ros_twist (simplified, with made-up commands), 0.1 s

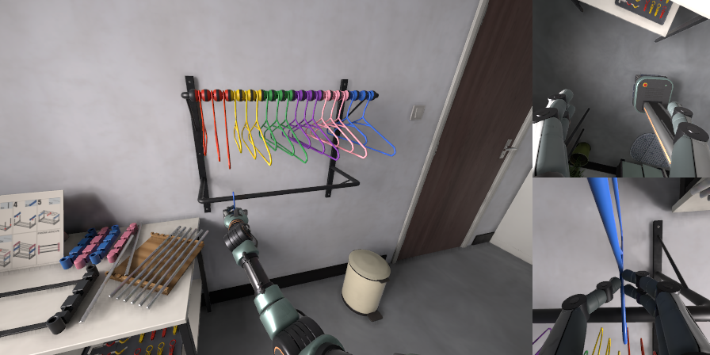R 820 -287 182, 93 -31 -17, 32 95 0, 1, tips 0 -9 145, 12 9 146, -12 10 146. L 350 400 353, 0 0 -100, 0 -100 0, 126, tips 0 75 145, 12 -74 147, -12 -74 147. Base. Head -30 23. Camera 134 -45 642, 80 -46 -39, -50 -87 0

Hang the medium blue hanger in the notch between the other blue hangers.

right_twist: {linear: {x: -0.086, y: 0.023, z: 0.084}, angular: {x: 0.03, y: -0.03, z: 0.03}}
right_gripper: {position: 0.000}
right_thumb: {thumb_x: 0.000, thumb_y: 0.000, thumb_z: 0.000}
right_index: {index_x: 0.000, index_y: 0.000, index_z: 0.000}
right_middle: {middle_x: 0.000, middle_y: 0.000, middle_z: 0.000}
left_twist: {linear: {x: 0.000, y: 0.000, z: 0.000}, angular: {x: 0.00, y: 0.00, z: 0.00}}
left_gripper: {position: 0.126}
left_thumb: {thumb_x: 0.000, thumb_y: 0.000, thumb_z: 0.000}
left_index: {index_x: 0.000, index_y: 0.000, index_z: 0.000}
left_middle: {middle_x: 0.000, middle_y: 0.000, middle_z: 0.000}
cmd_vel: {linear: {x: 0.000, y: 0.000}, angular: {z: 0.00}}
head: {pan: 0.00, tilt: 0.00}
